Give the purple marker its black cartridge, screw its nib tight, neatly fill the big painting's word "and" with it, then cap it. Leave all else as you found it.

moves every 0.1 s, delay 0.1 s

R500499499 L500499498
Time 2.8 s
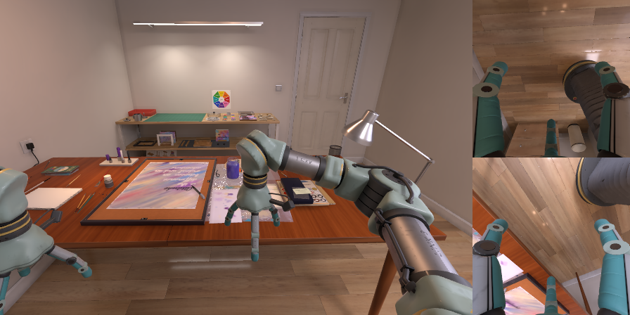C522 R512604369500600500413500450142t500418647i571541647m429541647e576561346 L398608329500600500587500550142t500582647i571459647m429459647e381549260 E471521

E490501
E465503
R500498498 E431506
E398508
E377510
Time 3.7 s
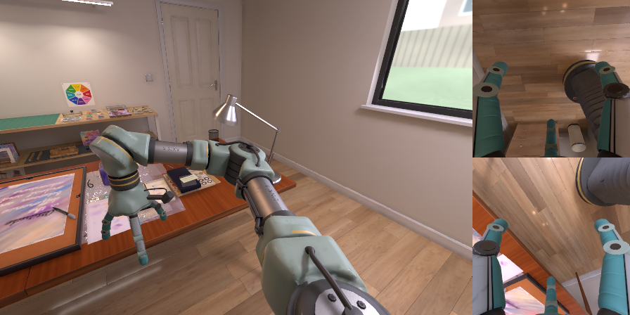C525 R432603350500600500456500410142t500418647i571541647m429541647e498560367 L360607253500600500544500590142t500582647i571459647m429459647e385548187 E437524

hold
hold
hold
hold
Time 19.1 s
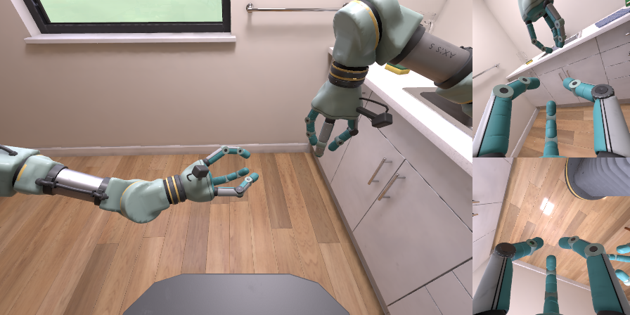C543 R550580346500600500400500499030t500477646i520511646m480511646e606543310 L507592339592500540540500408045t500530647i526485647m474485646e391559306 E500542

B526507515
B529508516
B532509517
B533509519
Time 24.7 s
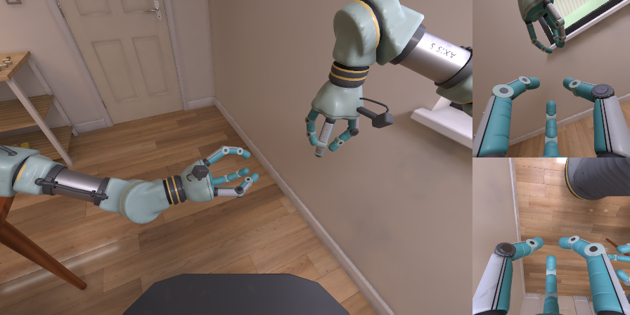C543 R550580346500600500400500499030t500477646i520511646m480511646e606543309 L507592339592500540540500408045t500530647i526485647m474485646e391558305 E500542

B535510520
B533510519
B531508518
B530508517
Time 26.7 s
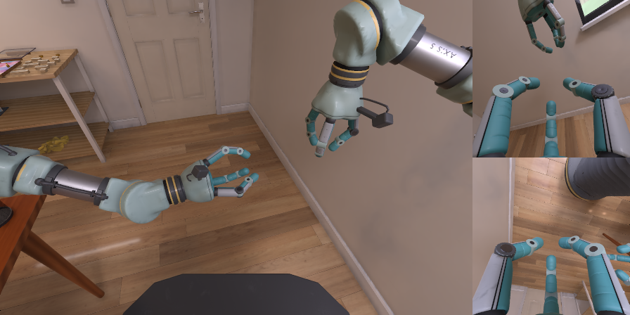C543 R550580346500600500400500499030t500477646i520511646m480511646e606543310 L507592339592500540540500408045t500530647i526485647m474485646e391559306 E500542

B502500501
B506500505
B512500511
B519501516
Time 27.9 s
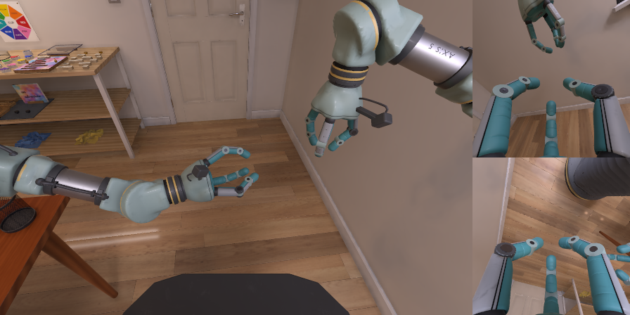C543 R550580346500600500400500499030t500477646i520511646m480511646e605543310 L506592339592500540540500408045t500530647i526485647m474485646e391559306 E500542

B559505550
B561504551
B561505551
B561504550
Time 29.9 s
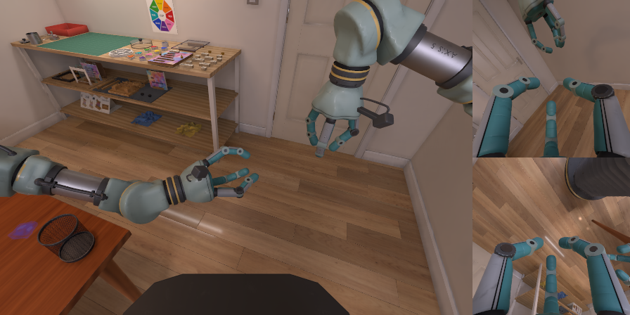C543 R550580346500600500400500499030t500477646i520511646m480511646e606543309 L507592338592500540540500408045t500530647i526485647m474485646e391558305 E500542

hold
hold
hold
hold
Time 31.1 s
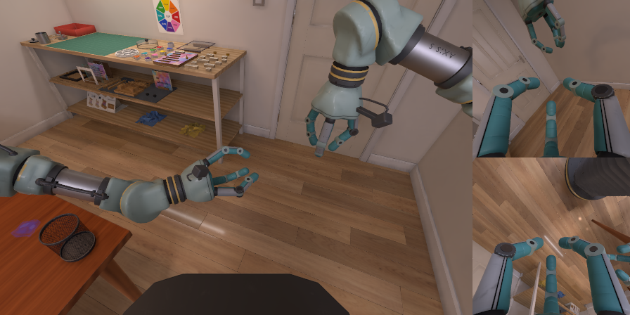C543 R550580346500600500400500499030t500477646i520511646m480511646e606543310 L507592339592500540540500408045t500530647i526485647m474485646e391559306 E500542

B524485528
B527482532
B530480535
R501499499 B533479538
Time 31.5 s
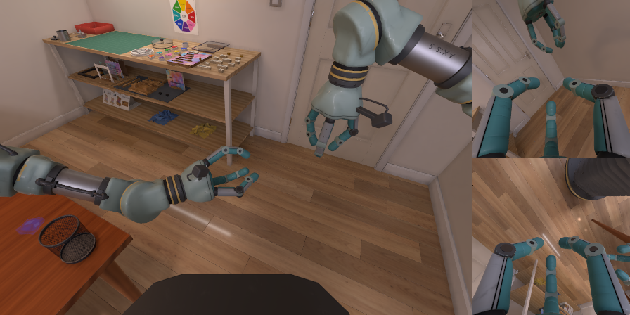C543 R550580346500600500400500499030t500477646i520511646m480511646e606543313 L507592339592500540540500408045t500530647i526485647m474485646e392559306 E500542

B535477542
B538476545
B542474549
B545473551
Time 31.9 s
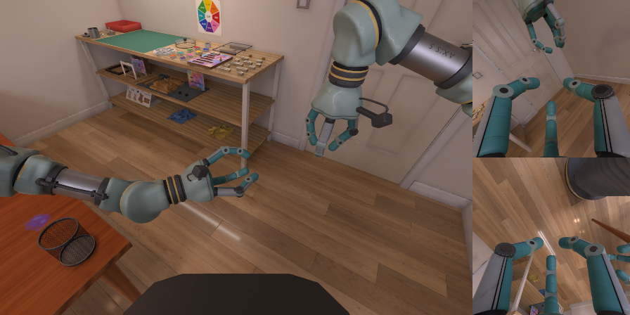C543 R550580346500600500400500499030t500477646i520511646m480511646e606543310 L507592339592500540540500408045t500530647i526485647m474485646e391559306 E500542

B547471555
B549469557
B552468560
B554467562
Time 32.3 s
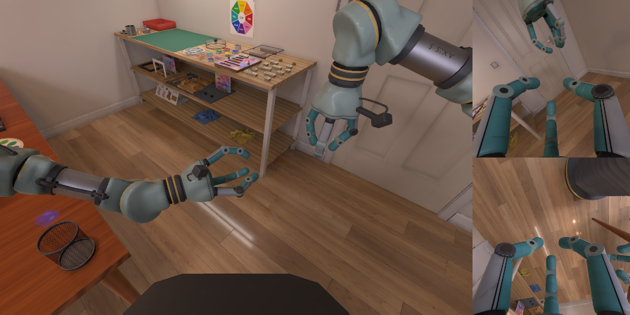C543 R550580346500600500400500499030t500477646i520511646m480511646e606543310 L507592339592500540540500408045t500530647i526485647m474485646e391559306 E500542

B556466565
B557465567
B560464569
B561463571
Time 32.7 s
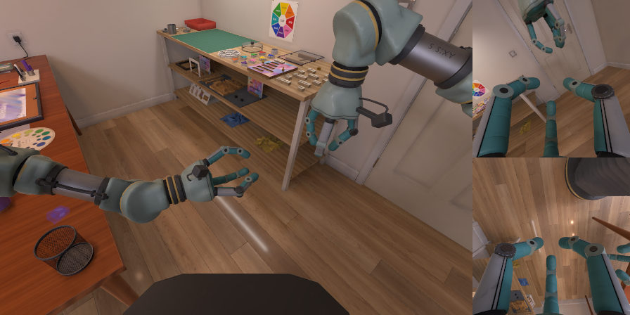C543 R550580346500600500400500499030t500477646i520511646m480511646e605543310 L507592339592500540540500408045t500530647i526485647m474485646e391559306 E500542

B563462573
B564462574
B566462575
B566461576
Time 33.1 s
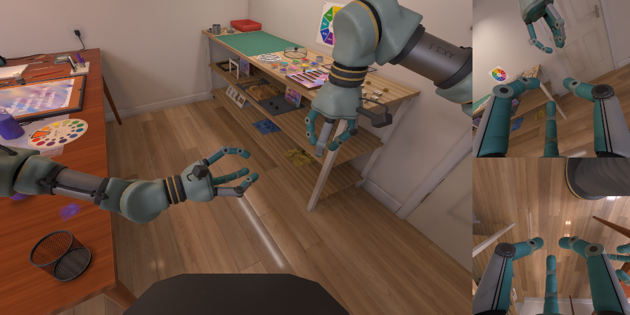C543 R550580346500600500400500499030t500477646i520511646m480511646e605543316 L506592339592501540540500408045t500530647i526485647m474485646e391559306 E500542

B567460577
B567460578
B568460578
B568460578
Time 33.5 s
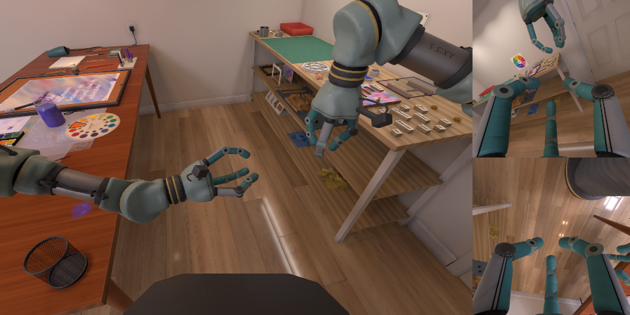C543 R550580346500600500400500499030t500477646i520511646m480511646e605543310 L506592339592501540540500408045t500530647i526485647m474485646e391559306 E500542

B568459578
B568460579
B568460578
B568460577
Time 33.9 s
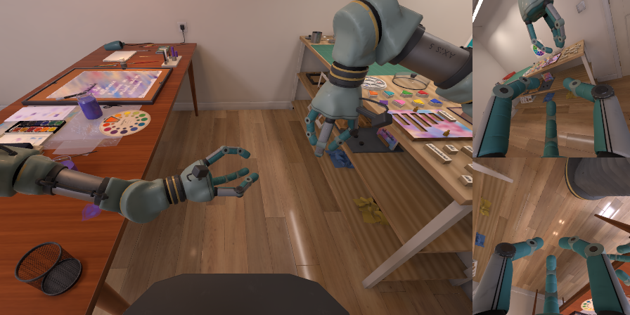C543 R550580346500600500400500499030t500477646i520511646m480511646e605543316 L506592339592501540540500408045t500530647i526485647m474485646e391559306 E500542

B566460576
B565461576
B565462575
B564462573
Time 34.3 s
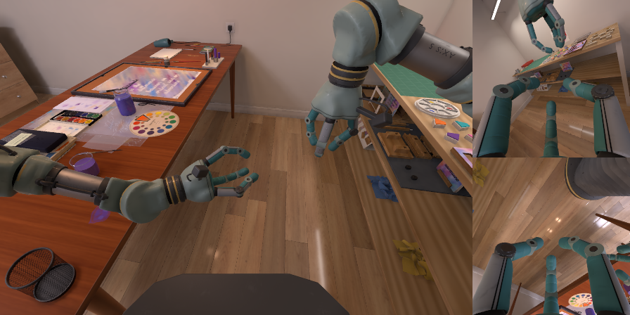C543 R550580346500600500400500499030t500477646i520511646m480511646e605543310 L506592339592501540540500408045t500530647i526485647m474485646e391559305 E500542

B562463572
B560464570
B559465568
B557465566
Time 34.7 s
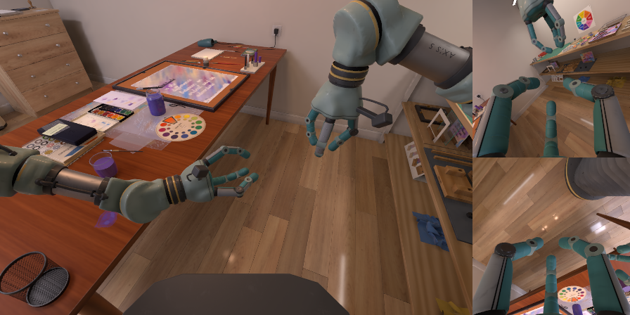C543 R550580346500600500400500499030t500477646i520511646m480511646e605543315 L506592339592501540540500408045t500530647i526485647m474485646e391559306 E500542

B555466564
B553468561
B550469558
B548470556
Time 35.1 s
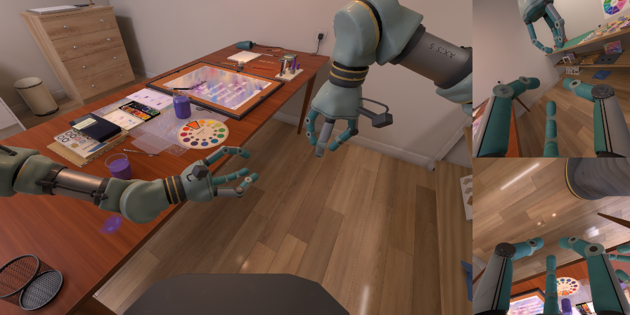C543 R550580346500600500400500499030t500477646i520511646m480511646e605543310 L506592339592501540540500408045t500530647i526485647m474485646e391559306 E500542

B545472553
B543474550
B540475547
B538476544
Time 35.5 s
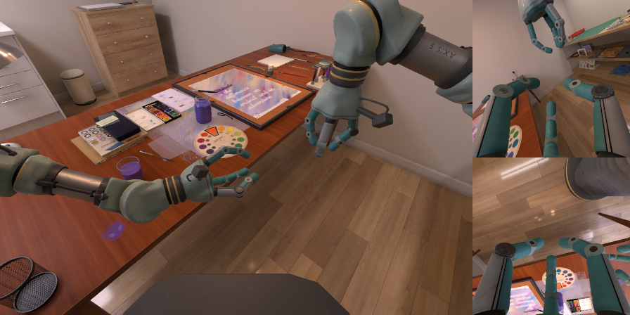C543 R550580346500600500400500499030t500477646i520511646m480511646e605543309 L506592339592501540540500408045t500530647i526485647m474485646e391558305 E500542

B534478540
B531480537
B528482533
L499498498 B525483530
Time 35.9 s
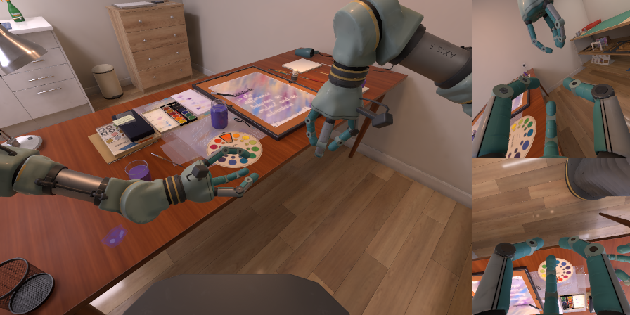C543 R550580346500600500400500499030t500477646i520511646m480511646e605543309 L506592339592501540540500408045t500530647i526485647m474485646e391558305 E500542

B522485526
B519488522
B515490518
B512492514
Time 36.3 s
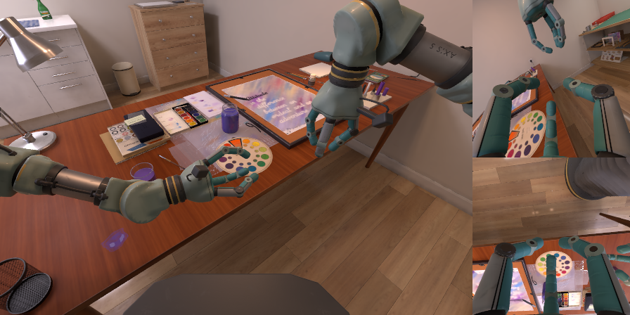C543 R550580346500600500400500499030t500477646i520511646m480511646e605543310 L506592339592501540540500408045t500530647i526485647m474485646e391558305 E500542

B508494511
B505497506
hold
hold
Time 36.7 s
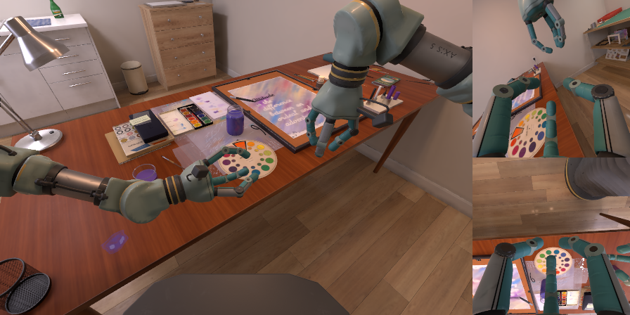C543 R550580346500600500400500499030t500477646i520511646m480511646e606543309 L506592339592500540540500408045t500530647i526485647m474485646e391558305 E500542

hold
hold
hold
hold
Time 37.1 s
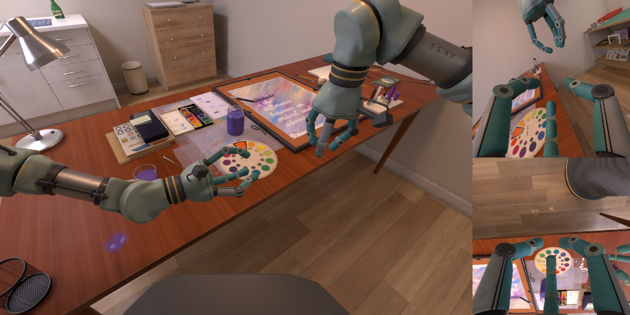C543 R550580346500600500400500499030t500477646i520511646m480511646e606543310 L507592339592500540540500408045t500530647i526485647m474485646e391559306 E500542

B501498501
B502494502
B503489504
B504484505
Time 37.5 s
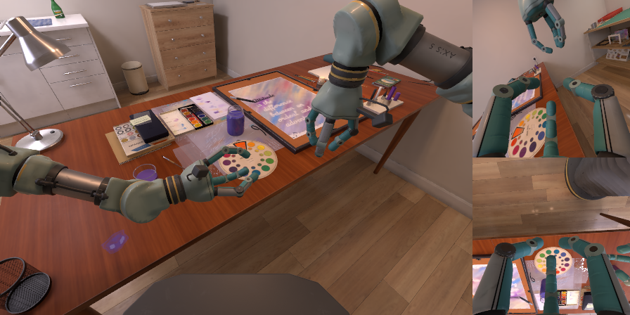C543 R550580346500600500400500499030t500477646i520511646m480511646e607543310 L507592339592500540540500408045t500530647i526485647m474485646e393559306 E500542

B506479506
B507475507
B508471509
B509468511
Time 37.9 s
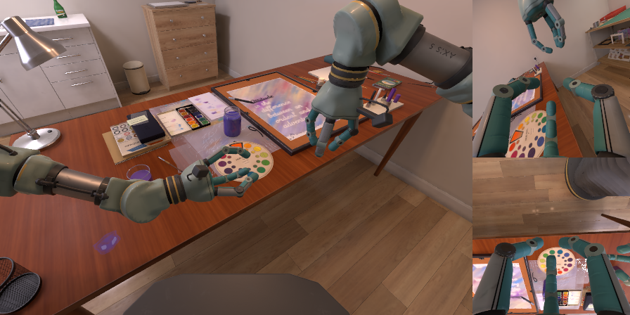C543 R550580346500600500400500499030t500477646i520511646m480511646e606543310 L507592339592500540540500408045t500530647i526485647m474485646e392559306 E500542

B511463512
B512459513
B514455514
B515452515
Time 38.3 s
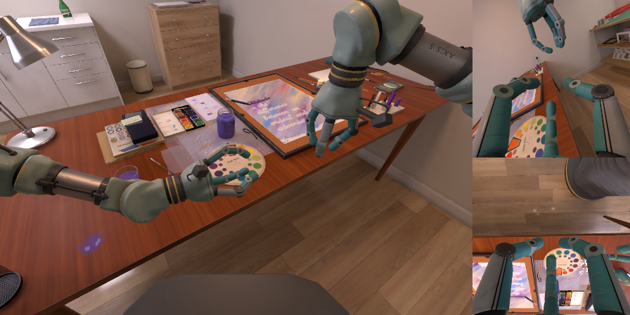C543 R550580346500600500400500499030t500477646i520511646m480511646e608543311 L507592339592500540540500408045t500530647i526485647m474485646e394559306 E500542

B516448516
B516445517
B517442519
B518439520
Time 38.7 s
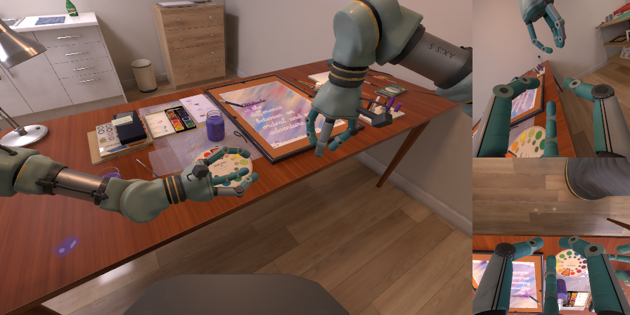C543 R550580346500600500400500499030t500477646i520511646m480511646e606543310 L507592339592500540540500408045t500530647i526485647m474485646e392559306 E500542

B519436521
B520434521
B521431521
B521429522
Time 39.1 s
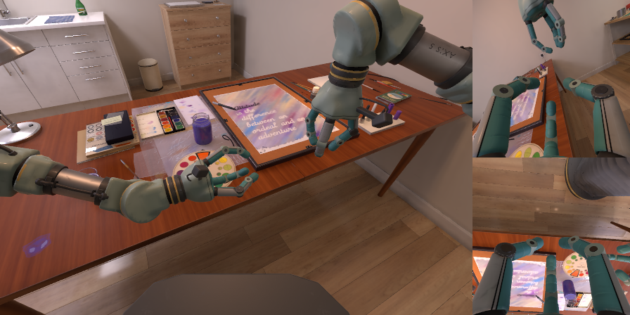C543 R550580346500600500400500499030t500477646i520511646m480511646e606543310 L507592339592500540540500408045t500530647i526485647m474485646e391559306 E500542

B522427523
B523426524
B523425524
B523424524
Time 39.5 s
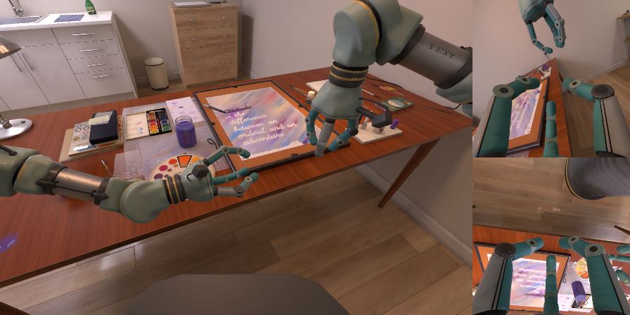C543 R550580346500600500400500499030t500477646i520511646m480511646e606543310 L507592339592500540540500408045t500530647i526485647m474485646e391559306 E500542

B524423525
B524422525
B524421525
B524421525
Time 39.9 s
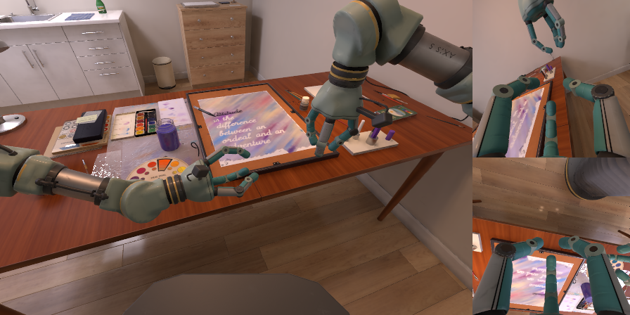C543 R550580346500600500400500499030t500477646i520511646m480511646e606543310 L507592339592500540540500408045t500530647i526485647m474485646e391559306 E500542

B524422525
B523423525
B523423524
B523424524
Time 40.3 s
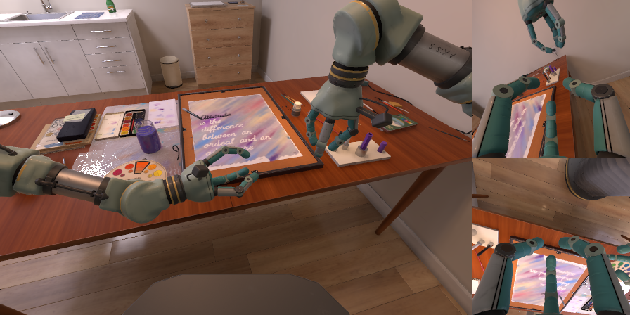C543 R550580346500600500400500499030t500477646i520511646m480511646e605543310 L506592339592500540540500408045t500530647i526485647m474485646e391559306 E500542

B523426524
B522427523
B522429523
B521431522
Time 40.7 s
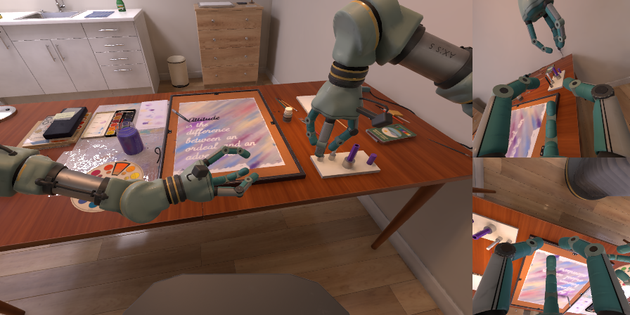C543 R550580346500600500400500499030t500477646i520511646m480511646e609543312 L507592339592500540540500408045t500530647i526485647m474485646e394559306 E500542

B521433521
B519435520
B519438520
B517441519
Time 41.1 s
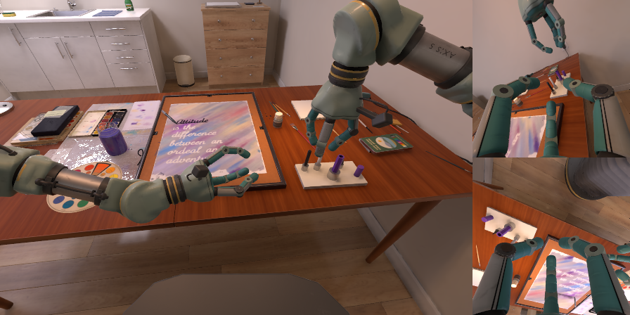C543 R550580346500600500400500499030t500477646i520511646m480511646e608543311 L506592339592501540540500408045t500530647i526485647m474485646e393559306 E500542

B517444518
B515447517
B515451516
B513454514
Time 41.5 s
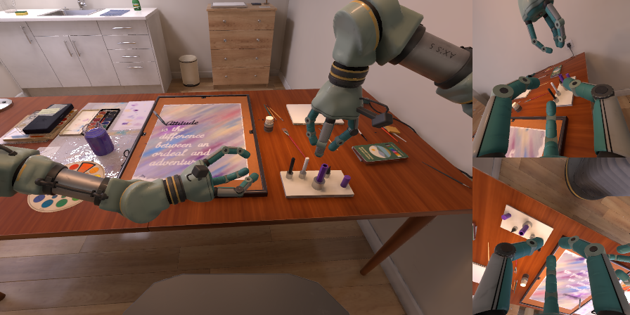C543 R550580346500600500400500499030t500477646i520511646m480511646e605543310 L506592339592500540540500408045t500530647i526485647m474485646e391559306 E500542

B513458513
B511462512
B510466511
B508470509
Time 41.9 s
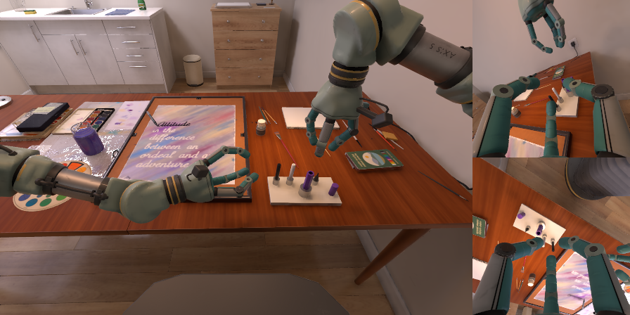C543 R550580346500600500400500499030t500477646i520511646m480511646e607543310 L506592339592501540540500408045t500530647i526485647m474485646e392559305 E500542

B508475508
B506479507
B505483506
B503488504
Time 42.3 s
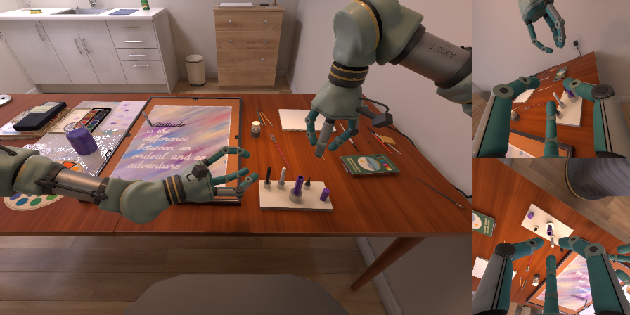C543 R550580346500600500400500499030t500477646i520511646m480511646e605543310 L506592339592501540540500408045t500530647i526485647m474485646e391559306 E500542

B502493502
hold
hold
hold
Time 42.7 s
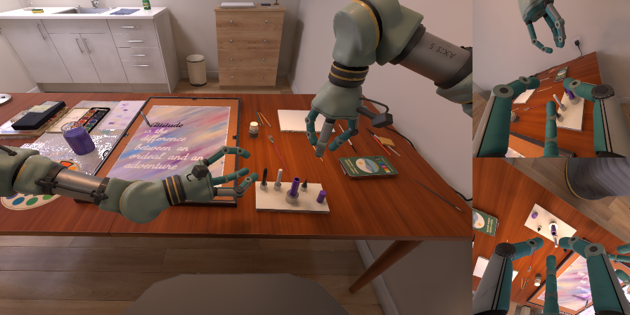C543 R550580346500600500400500499030t500477646i520511646m480511646e605543309 L506592339592501540540500408045t500530647i526485647m474485646e391559305 E500542

R492506504 L503509499500499500500
R485515510500501500500 L507520499
R474526517 L511534498500497500500
R466533522500502500500 L513544498500497500500
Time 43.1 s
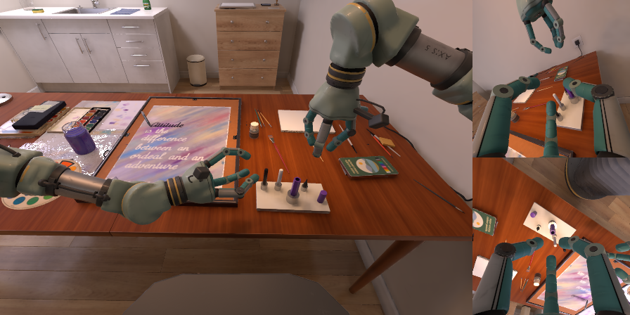C543 R548582347500600500400500499030t500477646i520511646m480511646e604544311 L507594339592500540540500408045t500530647i526485647m474485646e392560307 E500542

R461538525500502500500 L514550498500496500500
R460539526501503500500 L515551498501496500500e523543508
R460540526501503500500 L514546498501496500500e523539506
R461538525 L512538498e520532504
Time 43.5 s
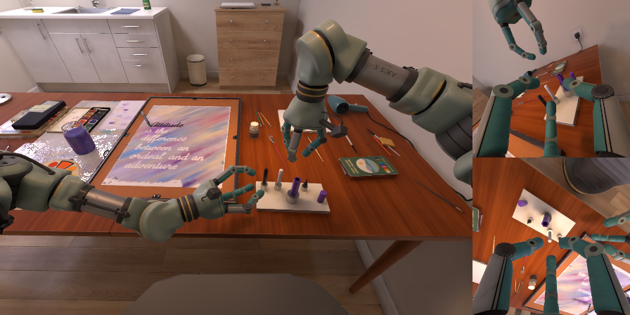C543 R536595356500600499400500502030t500477646i520511646m480511646e591553319 L512611339590500544544500410045t500530647i526485647m474485646e400576310 E500542

R467533521501502500500 L508525498500498500500e513521502
R474526517
R483517511
R490509506
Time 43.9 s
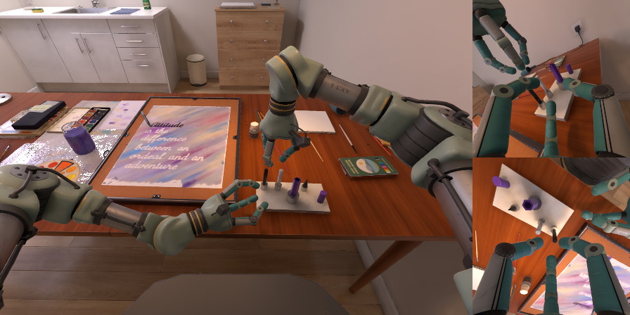C543 R525605363500600500400500504030t500477646i520511646m480511646e581559322 L515619339589500546546500411045t500530647i526485647m474485646e403581310 E500542

R495504502
R498501500
hold
hold
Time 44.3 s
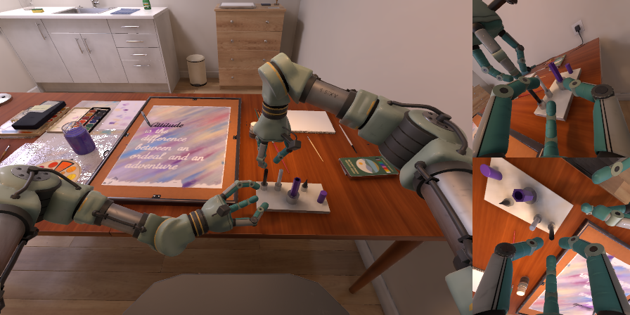C543 R523608364500600500400500504030t500477646i520511646m480511646e579560323 L515619339589500546546500411045t500530647i526485647m474485646e403581310 E500542

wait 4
R501498499
hold
hold
R500509498
R500519498
R500528497499500500500
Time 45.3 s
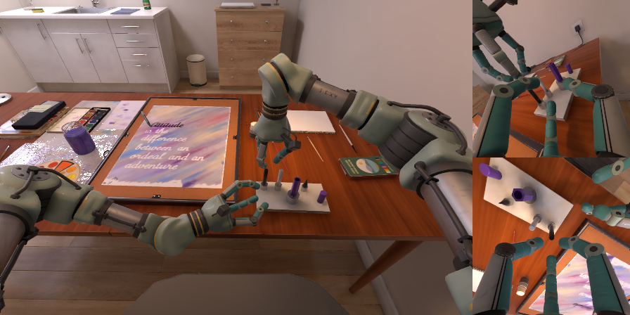C543 R523608364500600500400500504030t500477646i520511646m480511646e579560323 L515619339589500546546500411045t500530647i526485647m474485646e403581310 E500542

R500529498
R500522498
hold
hold
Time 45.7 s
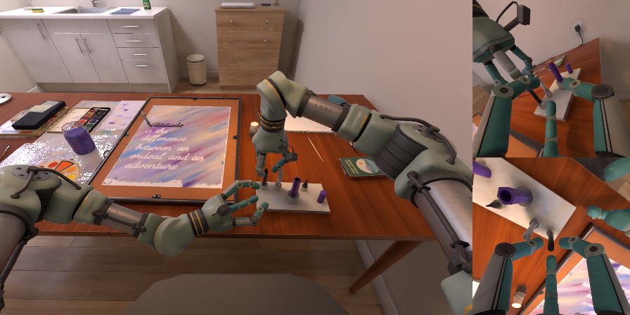C543 R523617364500600499400500504030t500477646i520511646m480511646e579566322 L515619339589500546546500411045t500530647i526485647m474485646e403581310 E500542

Rt500504500i497498500m503498500
Ri496498500m504498500
Rt500504500i496498500m504498500
Rt500504500i496498500m504498500
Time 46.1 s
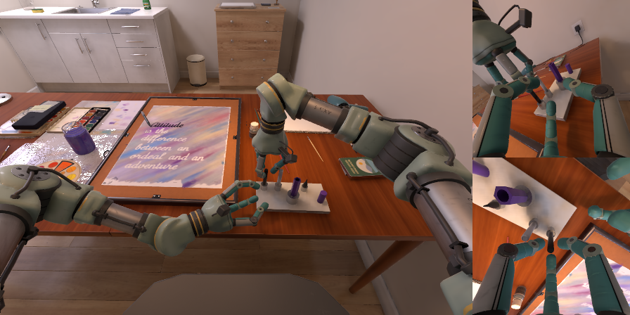C543 R523618364500600500400500504023t500480646i517510646m483510646e579567322 L515619339589500546546500411045t500530647i526485647m474485646e403581310 E500542

Rt500504500i496498500m504498500
Rt500504500i496498500m504498500
Rt500504500i496498500m504498500
Rt500504500i496497500m504497500
